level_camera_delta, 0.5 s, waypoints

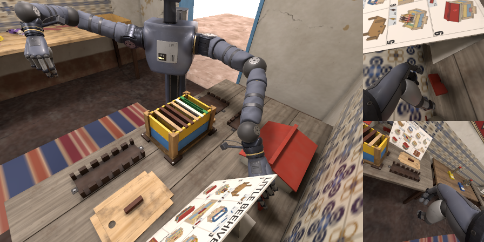R -524 338 650, 0 100 0, 39 0 -92, 22, tips 15 29 124, 24 65 126, 6 66 126, -10 40 66, -21 39 60. L 315 566 262, 58 79 -20, 32 1 95, 59, tips 15 3 125, 16 -97 125, 6 -43 74, -10 -40 66, -21 -39 59. Base. Camera 635, 3 67 74, 100 -4 0

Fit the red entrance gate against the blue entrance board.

R500500500500500500499t500499500i500500500m500500500r500500500l501500500 L498534499500500500501t500500500i500500500m500500500r500500500l501500500 B500500500
